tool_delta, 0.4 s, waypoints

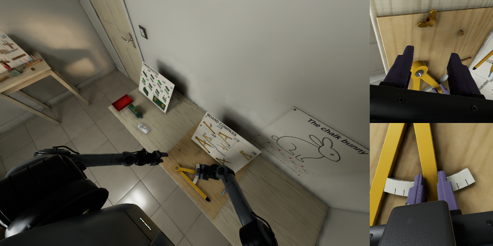R 89 976 85, -41 91 8, 20 0 98, 21. L -154 919 179, 51 84 19, 62 -51 59, 51. Base. Camera 1010, 0 89 45, 100 0 0

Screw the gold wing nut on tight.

R500500500500500500481 L540489495498484428500 B500500501
